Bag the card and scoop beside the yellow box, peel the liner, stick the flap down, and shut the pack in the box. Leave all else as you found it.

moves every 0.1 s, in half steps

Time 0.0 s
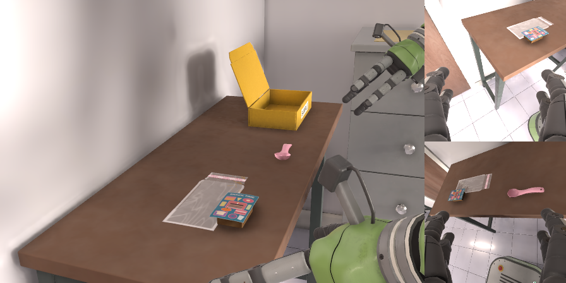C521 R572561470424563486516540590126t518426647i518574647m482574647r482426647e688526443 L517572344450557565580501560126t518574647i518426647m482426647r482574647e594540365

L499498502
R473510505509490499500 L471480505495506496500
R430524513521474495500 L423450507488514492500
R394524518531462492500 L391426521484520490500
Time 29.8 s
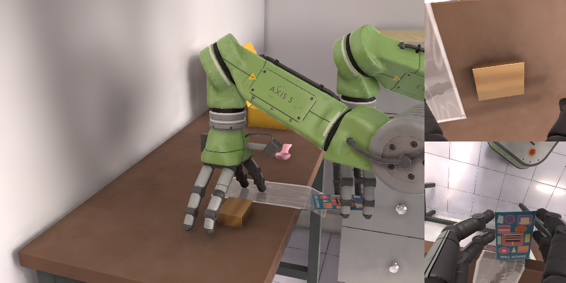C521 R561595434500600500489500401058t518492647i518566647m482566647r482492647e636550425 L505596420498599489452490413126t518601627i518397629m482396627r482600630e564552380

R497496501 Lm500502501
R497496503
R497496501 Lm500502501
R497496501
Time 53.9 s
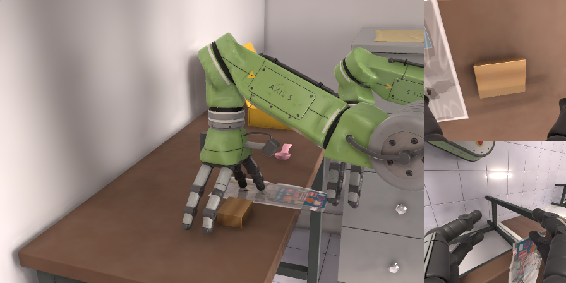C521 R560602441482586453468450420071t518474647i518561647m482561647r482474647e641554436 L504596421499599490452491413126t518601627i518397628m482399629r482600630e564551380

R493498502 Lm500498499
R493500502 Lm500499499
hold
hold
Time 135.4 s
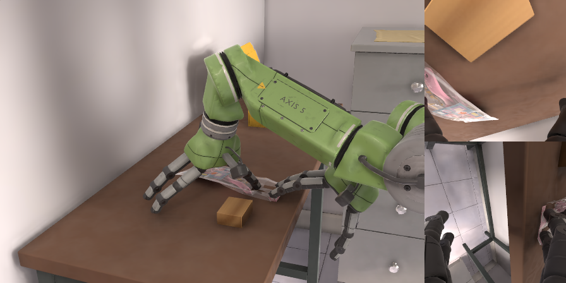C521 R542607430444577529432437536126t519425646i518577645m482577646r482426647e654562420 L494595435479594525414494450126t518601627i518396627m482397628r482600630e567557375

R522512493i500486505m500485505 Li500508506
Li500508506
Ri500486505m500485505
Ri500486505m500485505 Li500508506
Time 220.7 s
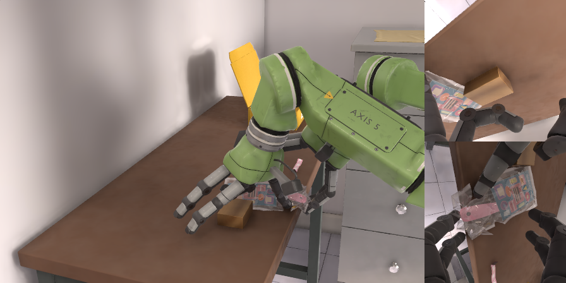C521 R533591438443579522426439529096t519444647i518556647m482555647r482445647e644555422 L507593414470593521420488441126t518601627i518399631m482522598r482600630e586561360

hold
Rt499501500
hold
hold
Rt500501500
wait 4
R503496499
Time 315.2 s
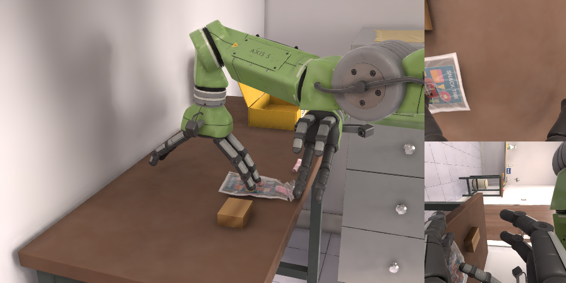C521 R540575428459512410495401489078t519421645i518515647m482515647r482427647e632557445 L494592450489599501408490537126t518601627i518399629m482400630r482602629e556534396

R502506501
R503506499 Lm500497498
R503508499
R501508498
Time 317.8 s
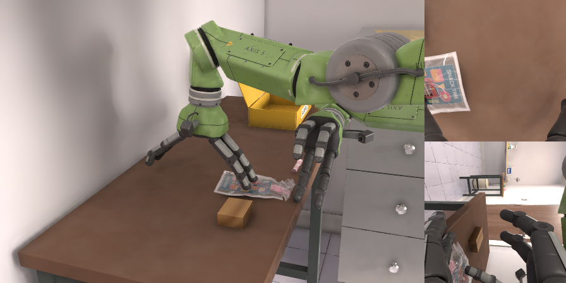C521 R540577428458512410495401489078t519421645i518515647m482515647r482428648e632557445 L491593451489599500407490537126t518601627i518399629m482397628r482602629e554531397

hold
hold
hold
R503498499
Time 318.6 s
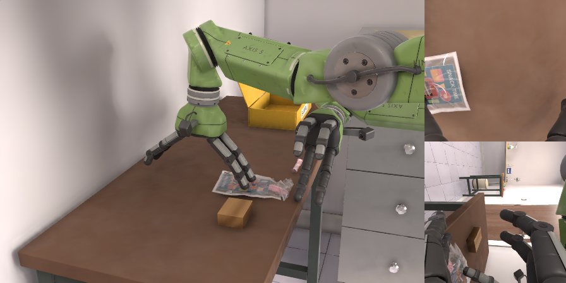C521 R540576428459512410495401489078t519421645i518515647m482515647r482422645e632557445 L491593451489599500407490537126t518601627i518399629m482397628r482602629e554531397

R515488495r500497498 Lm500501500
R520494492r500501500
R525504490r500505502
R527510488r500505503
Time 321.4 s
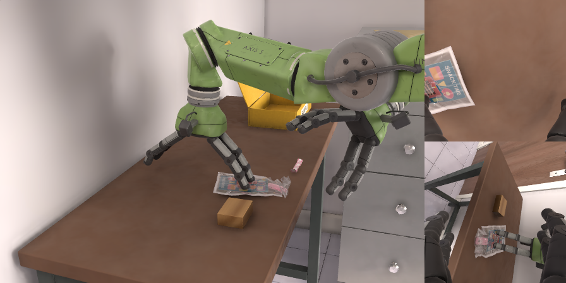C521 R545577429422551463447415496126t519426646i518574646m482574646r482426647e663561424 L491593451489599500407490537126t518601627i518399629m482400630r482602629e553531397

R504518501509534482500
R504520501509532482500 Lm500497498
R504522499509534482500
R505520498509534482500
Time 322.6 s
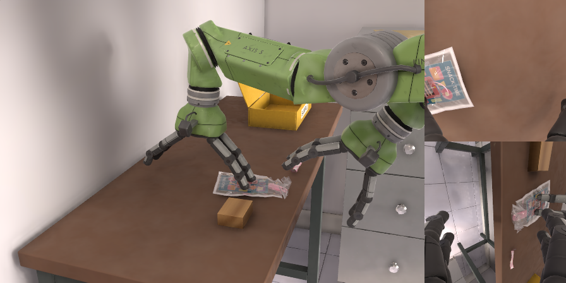C521 R547591430442578522427438528126t519426646i518574646m482574646r482426647e660557421 L491593451489599501407490537126t518601627i518399629m482397628r482602629e554531397

R520542503501502498500
R520540503 Lm500501500
R515528501
hold
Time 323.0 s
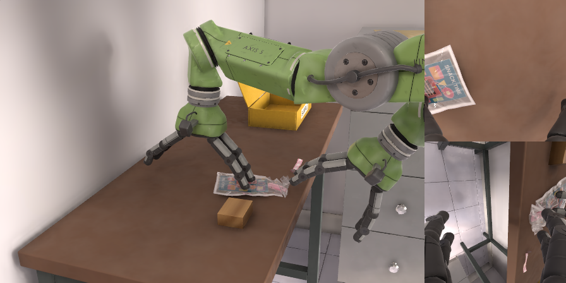C521 R551599431443579523427438529126t519426646i518574646m482574646r482426647e663559421 L491593451489599501408490537126t518601627i518399629m482399630r482602629e554531397

Lm500499499
R503500499
R502500501 Lm500497498
R500502513500488500500
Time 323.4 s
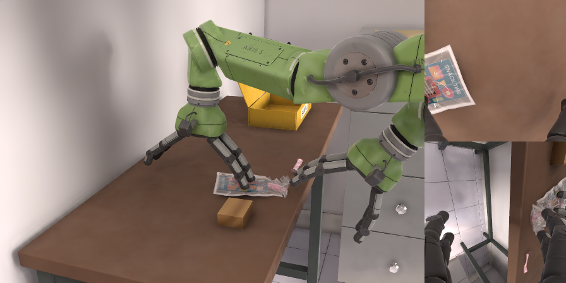C521 R551599431442579522427438528126t519426646i518574646m482574646r482426647e664559421 L491593451489599501407490537126t518601627i518399629m482397628r482602629e553531397

R495504526500476500500
R494508534500468500500 Lm500501500
R492508533500466500500 Lm500501501
R493512527500476500500
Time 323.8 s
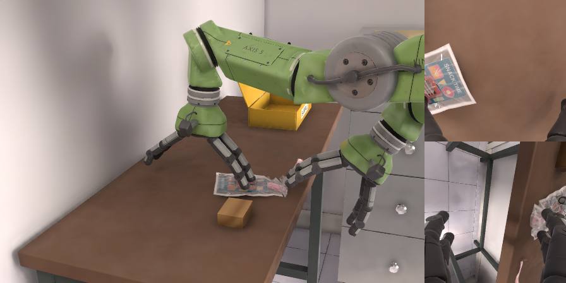C521 R549601438439579509422439512126t519426646i518574646m482574646r482426647e664559422 L491593451489599501408490537126t518601627i518399629m482397628r482602629e554531397

R494514517500486500500
R497516509
R498516506500496500500
R499514504
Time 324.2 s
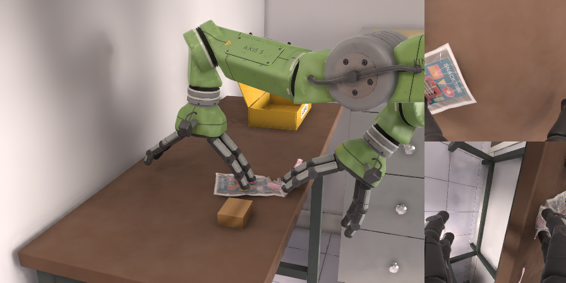C521 R548605439439579506421439508126t519426646i518574646m482575646r482426647e663560423 L491593451489599501407490537126t518601627i518399629m482397628r482602629e554531397

R500512500
R503510499m500499501
R503510497
R506506496500502500500i500499501
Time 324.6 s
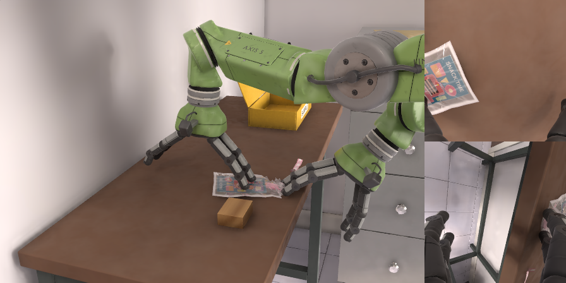C521 R548606439439579506422438508126t519426646i518576646m482576646r482426647e663561423 L491593451489599501408490537126t518601627i518399629m482397628r482602629e554531397

R506502494500504500500i500498501 Lm500501500
R507502492500504500500i500496502m500496502
R507502492500504500500m500495502
R507502492501504498500i500495502 Lm500499499
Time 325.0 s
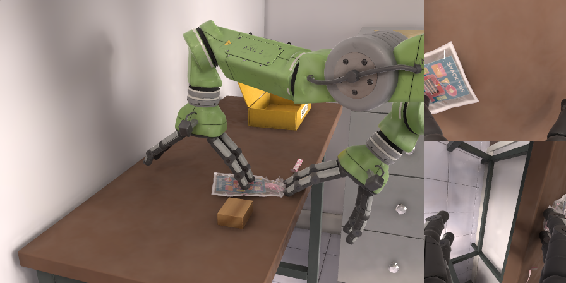C521 R549607438438578508423438511126t519426646i518576646m482577646r482426647e664561422 L491593451489599501408490537126t518601627i518399629m482399630r482602629e553531397

R507500492501504498500m500494502
R509500493501504498500m500494502 Lm500498498
R509502493501504498500i500494502m500494502 Lm500498498
R506502494m500494502 Lm500497498
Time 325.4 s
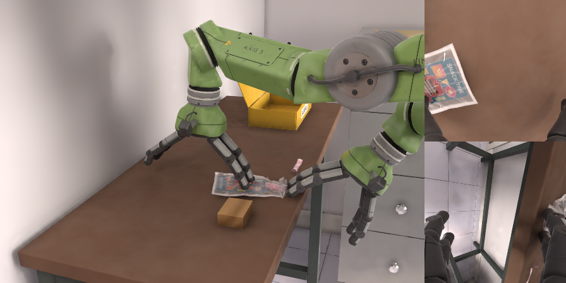C521 R550606437439578510423438513126t519426646i518575646m482575646r482426647e665561422 L491593451489599501407490537126t518601627i518399629m482399630r482602629e553531397

hold
hold
R505496498501502498500m500495502 Lm500501501
R506488494501504498500i500495502
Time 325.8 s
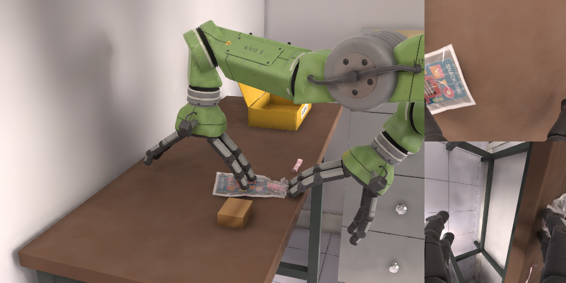C521 R551606437439578511423438513126t519426646i518573647m482573647r482426647e666561422 L491593451489599501407490537126t518601627i518399629m482396628r482602629e553531397

R503478491500506500500m500495502
R498468489500510500500i500498500m500497501
R491458484500514500500i500502499m500502499
R488450481500518500500i500504499m500504499
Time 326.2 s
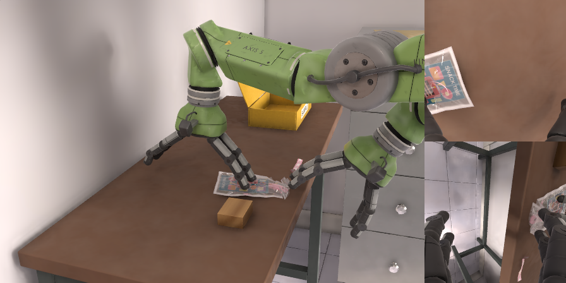C521 R550599434440579516424438520126t519426647i518571647m482571648r482426647e664559422 L491593451489599501408490537126t518601627i518399629m482397628r482602629e554531397

R486446478500520500500i500504499
R488448479499518502500m500502499
R490458486495502507500
R494468494493482513500
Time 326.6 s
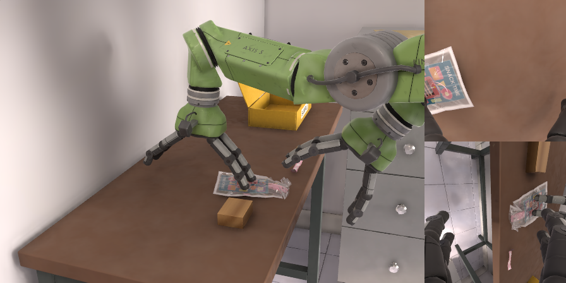C521 R547589431439577518427436526126t519426646i518574647m482573647r482426647e661556421 L491593451489599501407490537126t518601627i518399629m482397628r482602629e554531397

R499476497492470516500
R500476500493466519500
R498476499493466521500
R498476499493464521500
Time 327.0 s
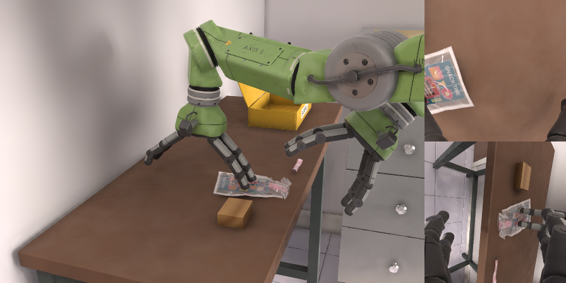C521 R546585430429570501431429514126t519426646i518574647m482574647r482426647e666558422 L491593451489599501408490537126t518601627i518399629m482397628r482602629e554531397

R497474501491464520500
R497476501491466520500
R498476499493466521500
R498478499493466519500
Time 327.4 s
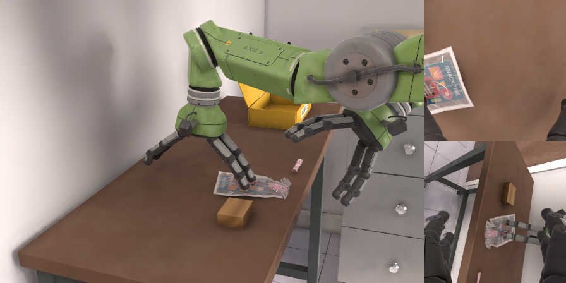C521 R545579430421557475441419500126t519426646i518574647m482574647r482426647e667559422 L491593451489599501408490537126t518601627i518399629m482397628r482602629e553531397

R499480497493464519500
R502482494491464520500
R505486493491464520500
R506488496491466520500
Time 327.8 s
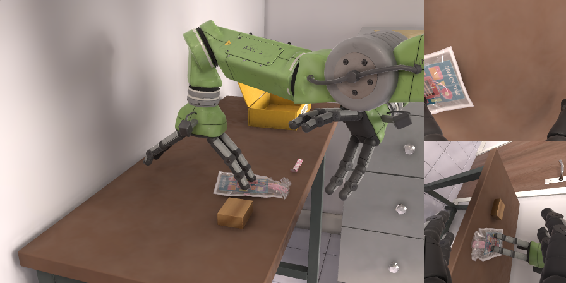C521 R545575428424544453454412492126t519426646i518574647m482574647r482426647e663561425 L491593451489599501408490537126t518601627i518399629m482397628r482602629e554531397

R506492494491466518500
R506492494493464519500
R507492492493464521500
R509492493491466520500
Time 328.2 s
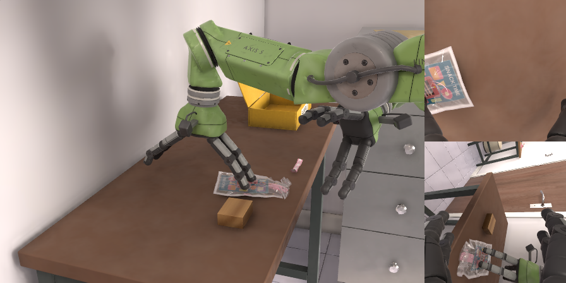C521 R547574426433530433470405487126t519426646i518574647m482574647r482426647e657561429 L491593451489599501408490537126t518601627i518399629m482397628r482602629e554531397

R509494493491466518500
R510494491491466518500
R507496492491464518500
R507498492493466519500
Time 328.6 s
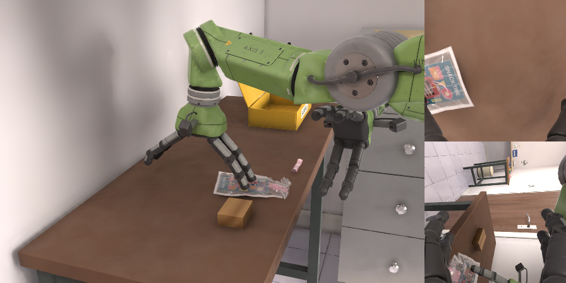C521 R549572424448518416486402488126t519426646i518574647m482574647r482426647e648561435 L491593451489599501408490537126t518601627i518399629m482397628r482602629e554531397

R509504493495472515500
R514514490496478511500
R516530491
R518546491499496502500
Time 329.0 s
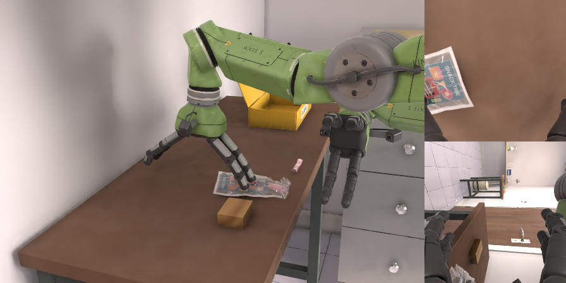C521 R551577423458512410495401489126t519426646i518574647m482574647r482426647e643560439 L491593451489599501408490537126t518601627i518399629m482397628r482602629e554531397

R519554494
R517550495
R511532498
R505512498
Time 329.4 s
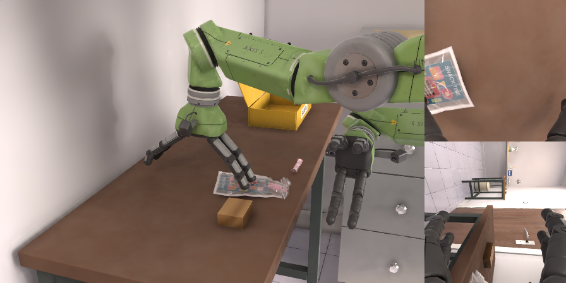C521 R554585422459512410495401489126t519426646i518574647m482574647r482426647e644563438 L491593451489599501408490537126t518601627i518399629m482397628r482602629e554531397

hold
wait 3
Ri500501499m500499500
Ri500490503m500490503
Rm500490503
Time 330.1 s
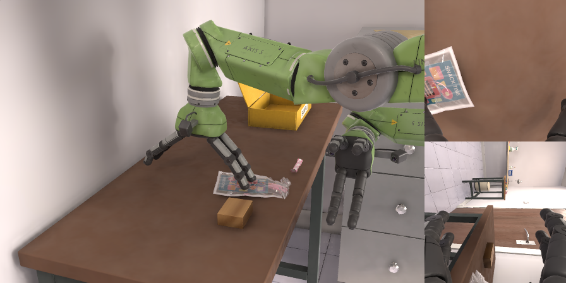C521 R554585422459512410495401489126t519426646i518570648m482569648r482426647e644563438 L491593451489599501408490537126t518601627i518399629m482397628r482602629e554531397

Ri500489503m500489503
Ri500489503m500489503
Ri500489502m500489502
Ri500489502m500489502
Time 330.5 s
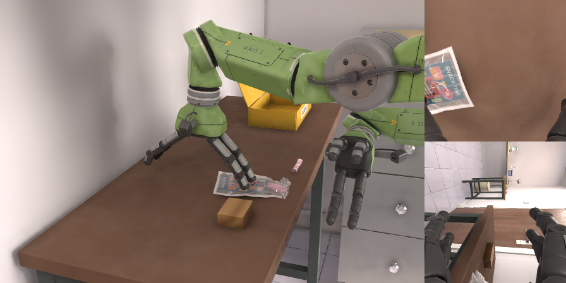C521 R554585422459512410495401489114t519426647i518557651m482556651r482426647e644563438 L491593451489599501408490537126t518601627i518399629m482397628r482602629e554531397

Ri500489501m500489501
Ri500489501m500489501
Ri500489501m500489501
Ri500489500m500489500
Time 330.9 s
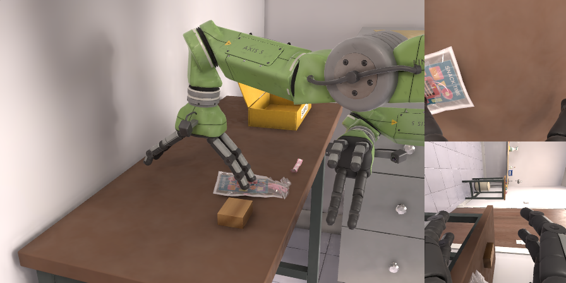C521 R554585422459512410495401489102t519426647i518544652m482543653r482426647e644563438 L491593451489599501408490537126t518601627i518399629m482397628r482602629e554531397

Ri500489500m500489500
Ri500489500m500489500
Ri500489499m500489499 L503492497
Ri500489499m500489499 L506486496500498500500
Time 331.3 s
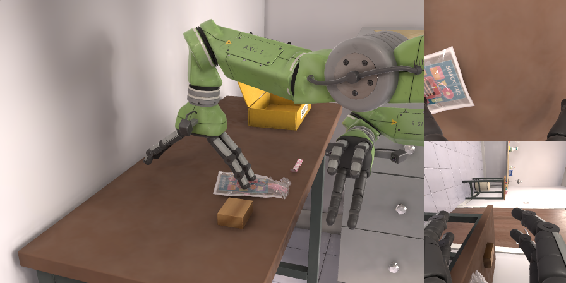C521 R554585422459512410495401489088t519426647i518530652m482530652r482426647e644563438 L491592451489599501407490536126t518601627i518399629m482397628r482602629e554531397

Ri500490498m500490498 L508486490500490500500
Ri500491498m500492498 L509490482500482500500
Ri500493498m500494498 L509494475500474500500
Ri500495498m500495498 L511498476500472500500
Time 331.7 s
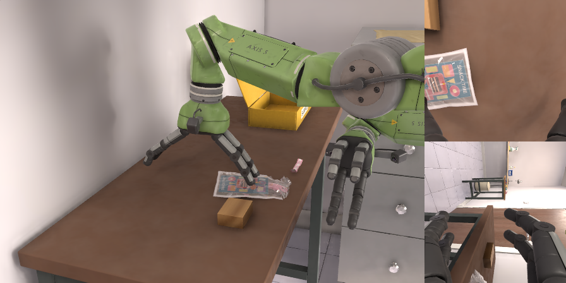C521 R554585422459512410495401489078t519426646i518520650m482520650r482426647e644563438 L492590447489599499403490523126t518601627i518399629m482397628r482602629e555533395

Ri500496498m500496498 L509504482500480500500
Ri500496498m500496498 L506508489500488500500
Ri500496498m500497498 L503512492
L503512497
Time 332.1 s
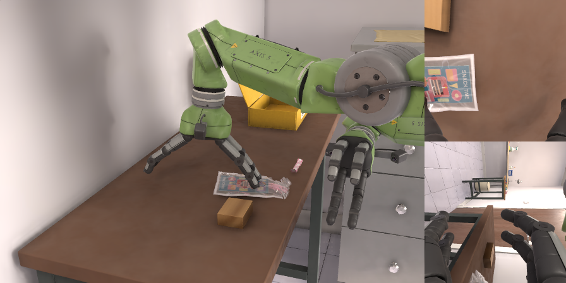C521 R554585422459512410495401489074t519426646i518516647m482516647r482426647e644563438 L493593445489599498402490515126t518601627i518399629m482397628r482602629e556535394

L510508497500502500500
Rm500499500 L516502497500504500500
L520500497500506500500
L522500497500506500500i500498499m500501501
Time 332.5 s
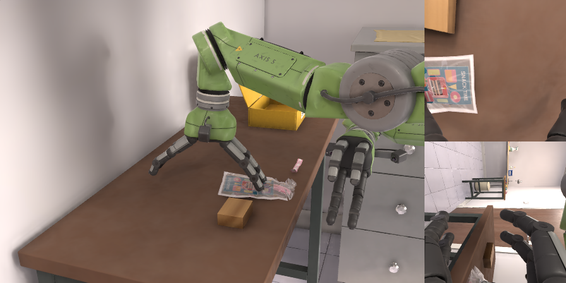C521 R554585422459512410495401489073t519426646i518515647m482515647r482426647e644563438 L496593445490599499402490518126t518601627i518399629m482397628r482602629e558536393

L522500499499506502500m500502501
L520500498499506502500
L520500497500506500500
L520500497500506500500i500501501
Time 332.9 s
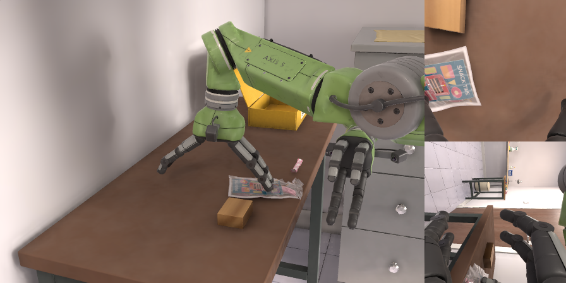C521 R554585422459512410495401489073t519426646i518515647m482514647r482426647e644563438 L500593445490599499403490522126t518601627i518396628m482399630r482602629e561539392

L520502497500506500500
L520500498499506502500i500502501m500499499
L518500498499506502500
L518500498
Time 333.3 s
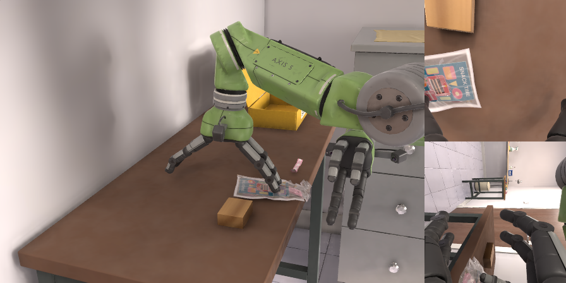C521 R554585422459512410495401489073t519426646i518515647m482514647r482426647e644563438 L503593445490599499404490526126t518601627i518398629m482399630r482602629e563541391

L513500498i500501500m500498499
L507502498502502501500m500498498
Li500499499
Li500497498
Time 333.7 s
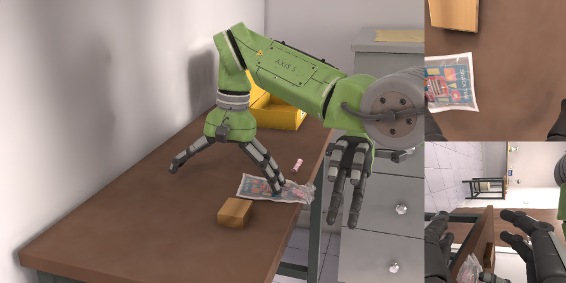C521 R554585422459512410495401489073t519426646i518515647m482514647r482426647e644563438 L505593445490600500404491527126t518601627i518400630m482398629r482602629e564542390

L500498500499500502500m500499499
Li500497498
Lm500498498
L503500499i500501500
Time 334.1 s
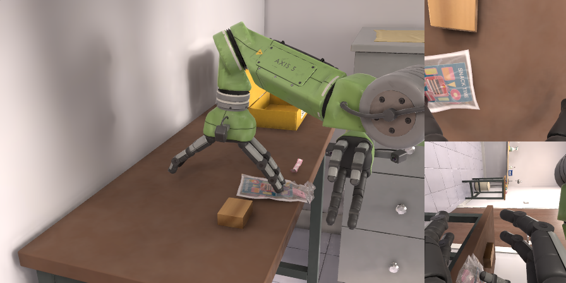C521 R554585422459512410495401489073t519426646i518515647m482514647r482426647e644563438 L504593445490599499404490527126t518601627i518396628m482398629r482602629e564542390

Li500501501
hold
Lm500498498
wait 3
R490500503 Lm500497498
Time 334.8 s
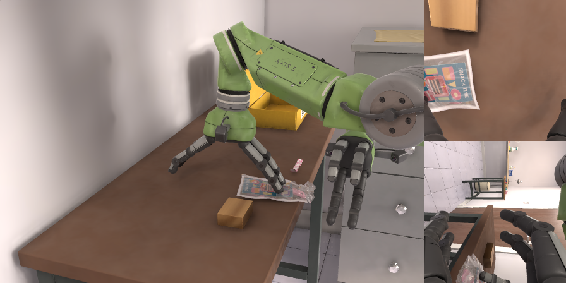C521 R554585422459512410495401489073t519426646i518515647m482514647r482426647e644563438 L504593445490599499404490527126t518601627i518397629m482398629r482602629e564542390

R480500508
R475500510
R475502510 Lm500502501
R478500509
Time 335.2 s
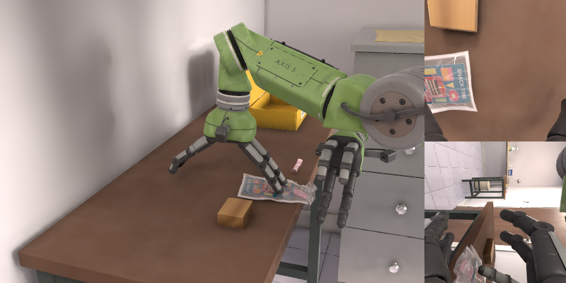C521 R549586424459512410495401489073t519426646i518515647m482514647r482426647e639561441 L504593445490599499404490527126t518601627i518397628m482395627r482602629e564542390

R482496509 Lm500503502
R487494506
R490490503
R496488501
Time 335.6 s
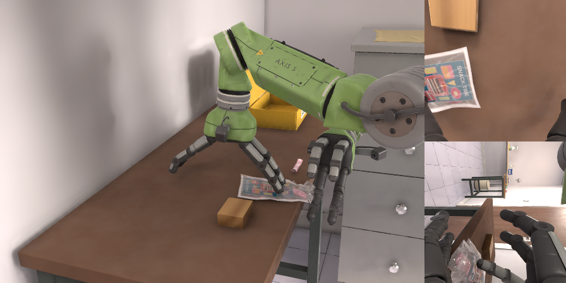C521 R546585426459512410495401489073t519426646i518515647m482514647r482426647e636559443 L504593445490599499404490527126t518601627i518397629m482398629r482602629e564542390

R500486500
R502488501
R502486501
R503486499
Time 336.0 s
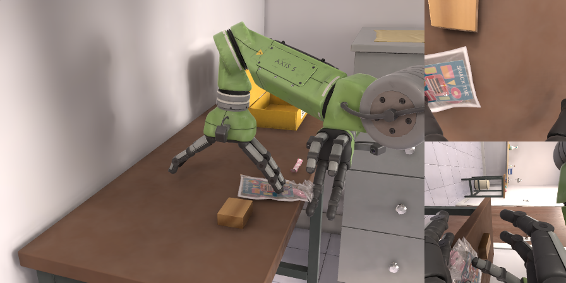C521 R546583426459512410495401489073t519426646i518515647m482514647r482426647e636559443 L504593445490599499404490527126t518601627i518397629m482398629r482602629e564542390

R501486498
R501488498
R503488499 Lm500499500
R503488499 Li500501500
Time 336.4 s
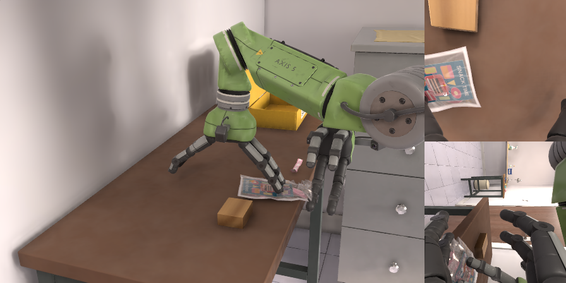C521 R546580426459512410495401489073t519426646i518515647m482514647r482426647e637559442 L504593445490599499404490527126t518601627i518397629m482397628r482602629e564542390

R503486499
R501486498
R500486500
R498486499 Li500498498m500502500
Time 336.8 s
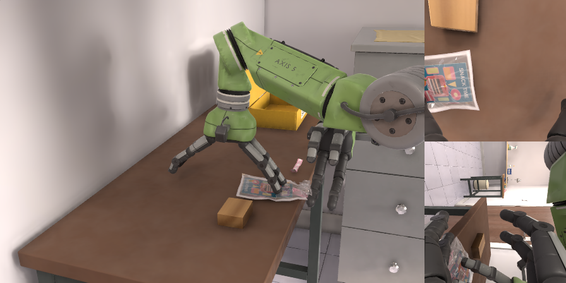C521 R546578426459512410495401489073t519426646i518515647m482514647r482426647e637558442 L504593445490599499404490527126t518601627i518400630m482396628r482602629e564542390

R497488501
hold
Li500497497m500500499
Li500496497
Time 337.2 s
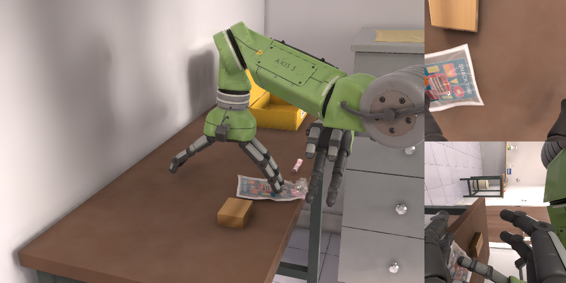C521 R545576426459512410495401489073t519426646i518515647m482514647r482426646e636558442 L505593445490599499404491527126t518601627i518400630m482401631r482602629e564541390

Li500496496m500497497
Li500496496m500496496
R501498498 Li500496497m500495496
R500494500 Li500495496m500494495
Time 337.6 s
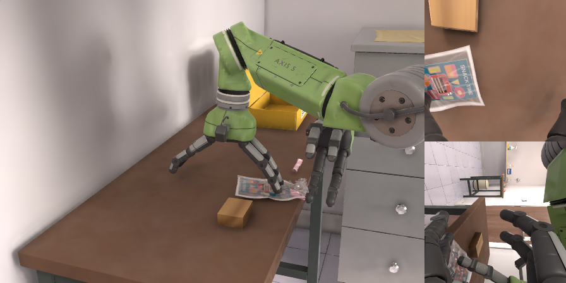C521 R545576426459512410495401489073t519426646i518515647m482514647r482426647e636558442 L504593445490600499404491527126t518601627i518400630m482402631r482602629e564541390

R497492501 Lm500494495
R496490501 Li500501500m500495495
R496492501 Li500502501m500495495
R495492502 Li500501501
